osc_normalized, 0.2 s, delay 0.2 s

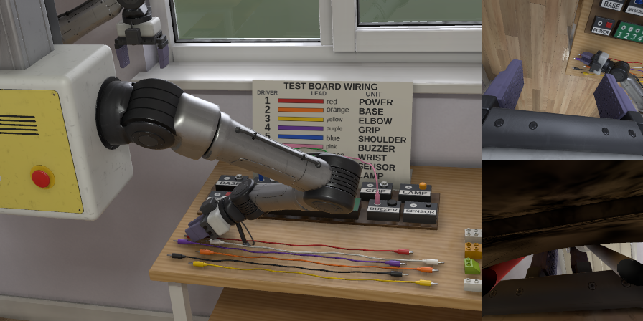R 348 -146 22, -5 84 -54, -100 -6 0, 19. L 506 -7 399, 0 0 -100, 0 -100 0, 94. Base. Camera -1072 -758 974, 85 28 -45, 27 -96 -9

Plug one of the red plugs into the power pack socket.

[0.000, 0.000, 0.000, 0.000, 0.000, 0.000, 1.00, 0.000, 0.000, 0.000, 0.000, 0.000, 0.000, -1.00, 0.000, 0.000, 0.000]
